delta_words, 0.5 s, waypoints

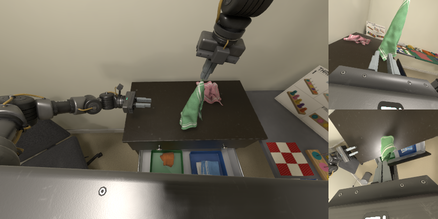R 135 288 324, -12 99 2, 98 12 -15, 1. L -80 523 380, 100 4 -3, -3 -9 -100, 23. Base. Camera 1051, 0 84 54, 100 0 0

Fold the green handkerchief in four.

R left 3 near 2 tipaway 2 ccw 23 close 1 L right 5 down 1 away 3 tipnear 1 cw 4 tipright 1 B500500500
